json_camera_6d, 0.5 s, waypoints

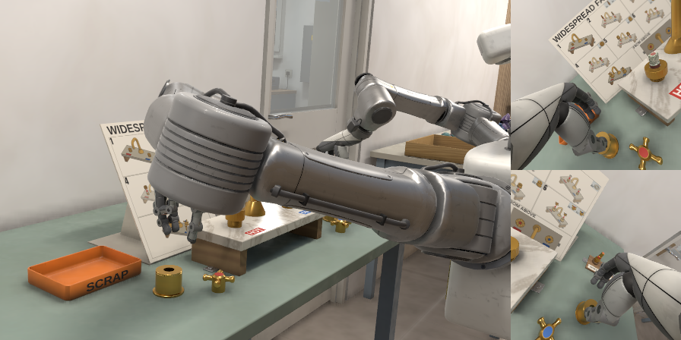R 190 30 1457, -6 98 20, -72 -18 67, 46, tips 13 19 134, 26 81 135, 7 82 135, -11 45 65. L -131 107 1015, -6 98 21, 72 19 -67, 45, tips 13 -20 134, 26 -81 135, 7 -81 136, -11 -45 66. Base. Camera 428, 5 -98 -21
{"right": {"position": [0.190, 0.030, 1.457], "rotation": [-0.694, 0.106, -0.712, -0.718, -0.179, 0.673], "gripper": 0.046, "thumb": [0.013, 0.019, 0.134], "index": [0.026, 0.081, 0.135], "middle": [0.007, 0.082, 0.135], "ring": [-0.011, 0.045, 0.065]}, "left": {"position": [-0.131, 0.107, 1.015], "rotation": [0.697, -0.112, 0.709, 0.715, 0.186, -0.674], "gripper": 0.045, "thumb": [0.013, -0.020, 0.134], "index": [0.026, -0.081, 0.135], "middle": [0.007, -0.081, 0.136], "ring": [-0.011, -0.045, 0.066]}, "base": [0.000, 0.000, 0.000]}

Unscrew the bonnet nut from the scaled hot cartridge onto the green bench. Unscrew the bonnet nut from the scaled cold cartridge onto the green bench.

{"right": {"position": [0.093, -0.018, 1.316], "rotation": [-0.983, -0.011, -0.184, -0.178, -0.212, 0.961], "gripper": 0.046, "thumb": [0.014, 0.019, 0.134], "index": [0.026, 0.081, 0.135], "middle": [0.007, 0.082, 0.135], "ring": [-0.011, 0.044, 0.071]}, "left": {"position": [-0.047, 0.016, 1.126], "rotation": [0.983, 0.010, 0.185, 0.178, 0.215, -0.960], "gripper": 0.045, "thumb": [0.013, -0.020, 0.134], "index": [0.025, -0.082, 0.135], "middle": [0.007, -0.082, 0.136], "ring": [-0.011, -0.043, 0.071]}, "base": [0.000, 0.000, 0.000]}
